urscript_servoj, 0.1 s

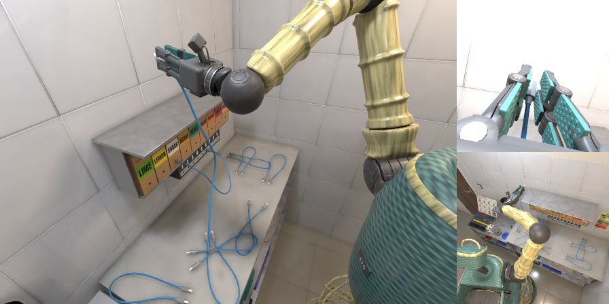R joints 167 25 36 122 -132 -86 -65, 710 -222 810, 82 -54 17, -55 -84 1, 16. Torso joints 782. Base. Camera 501 319 919, 10 -81 -57, -99 -10 -2
servoj([2.9213, 0.4286, 0.6298, 2.1270, -2.3125, -1.5008, -1.1303])
rq_move(220)
set_torso([0.782])
set_base([0.000, 0.000, 0.0000])

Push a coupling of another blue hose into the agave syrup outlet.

rq_move(254)
set_base([0.000, 0.000, -0.0002])
